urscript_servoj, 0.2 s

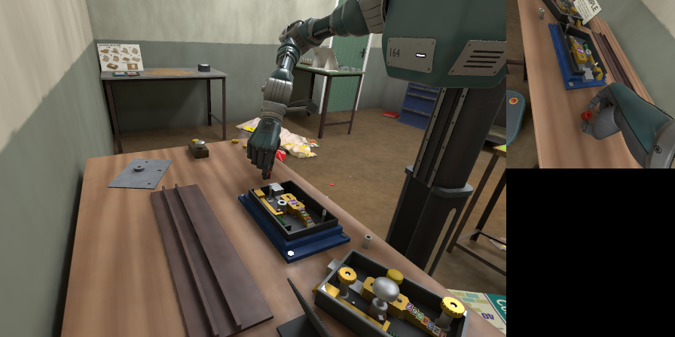R joints 54 68 -97 128 44 -32 13, 339 -114 20, 0 0 -100, 49 87 0, 16, tips 15 25 124, 15 69 126, 6 43 74, -10 40 66, -21 39 60. Torso joints 813. Base. Camera 508 532 361, -17 -88 -45, -98 17 4
servoj([0.9409, 1.1954, -1.6947, 2.2338, 0.7609, -0.5525, 0.2253])
rq_move(212)
set_thumb([0.015, 0.025, 0.124])
set_index([0.015, 0.069, 0.126])
set_middle([0.006, 0.043, 0.074])
set_ring([-0.010, 0.040, 0.066])
set_little([-0.021, 0.039, 0.060])
set_torso([0.813])
set_base([0.000, 0.000, 0.0000])

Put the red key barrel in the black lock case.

rq_move(232)
set_thumb([0.015, 0.030, 0.124])
set_index([0.015, 0.062, 0.126])
set_middle([0.006, 0.044, 0.074])
set_ring([-0.010, 0.040, 0.065])
set_base([0.000, 0.000, -0.0001])
